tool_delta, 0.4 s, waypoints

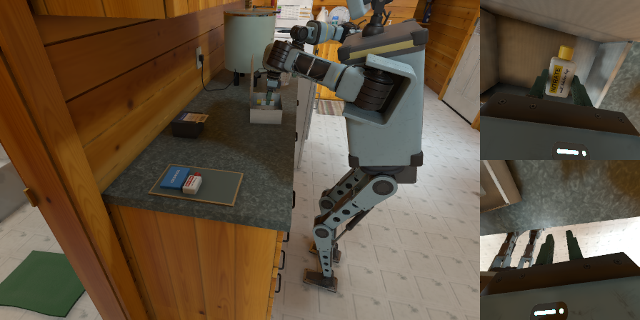R 306 414 1472, 1 100 0, 10 0 100, 24. L 150 504 1303, -14 99 0, 9 1 100, 43. Base. Camera 564, 1 56 83, 100 -1 0

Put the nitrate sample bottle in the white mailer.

R500499500 L498498538500500500496 B500500500
